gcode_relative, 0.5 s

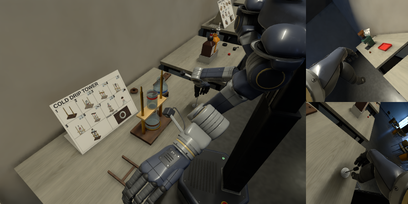R 236 -205 89, 0 0 -100, -34 -94 0, 27, tips 16 26 124, 21 68 125, 4 69 125, -12 73 122, -28 75 109. L 352 556 349, 29 38 -88, -50 -72 -48, 74, tips 15 -2 124, 21 -91 126, 4 -92 125, -12 -92 122, -28 -93 107. Base. Camera 279 718 794, 20 -72 -66, -96 -27 0

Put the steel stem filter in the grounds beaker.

T1 G91 G1 X0.0 Y0.0 Z0.0 A0.0 B0.0 C0.0 S5.7
T1 M100 (thumb) 0.4 5.8 -0.3
T1 M100 (index) 0.0 -8.0 -0.4
T1 M100 (middle) 0.1 -9.1 -0.9
T2 G91 G1 X0.0 Y0.0 Z0.0 A0.0 B0.0 C0.0 S74.1
